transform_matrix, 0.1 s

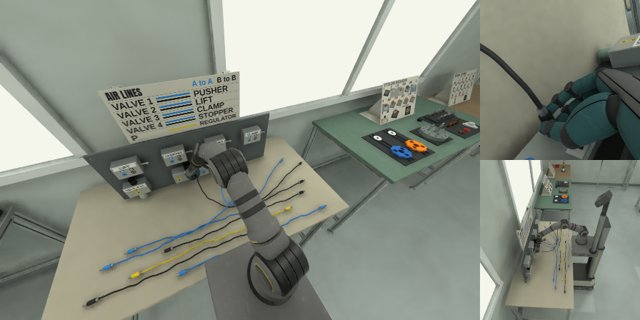R 597 133 82, 34 -21 -92, -6 97 -25, 7, tips 15 30 104, 21 51 105, 3 48 105. Base. Camera 13 127 759, 64 -28 -72, -40 -92 0
matrix: -0.939 -0.057 0.338 0.597 -0.136 0.967 -0.214 0.133 -0.315 -0.247 -0.916 0.082; gripper: 0.007; thumb: 0.015 0.030 0.104; index: 0.021 0.051 0.105; middle: 0.003 0.048 0.105
base: 0.000 0.000 0.000

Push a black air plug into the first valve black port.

matrix: -0.939 -0.052 0.340 0.598 -0.132 0.967 -0.216 0.132 -0.318 -0.248 -0.915 0.081; gripper: 0.000; thumb: 0.016 0.030 0.104; index: 0.021 0.050 0.105; middle: 0.003 0.047 0.105
